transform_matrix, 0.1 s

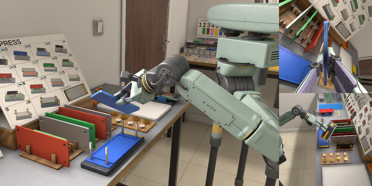R 618 -141 1015, 16 -81 -56, -49 -56 67, 7. Base. Camera 1034 572 1306, -54 -78 -31, -83 56 3
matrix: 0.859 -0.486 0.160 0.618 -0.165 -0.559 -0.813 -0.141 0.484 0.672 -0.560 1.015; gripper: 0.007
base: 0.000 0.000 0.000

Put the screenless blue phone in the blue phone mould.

matrix: 0.914 -0.342 0.216 0.619 0.037 -0.463 -0.886 -0.110 0.403 0.818 -0.410 0.998; gripper: 0.000
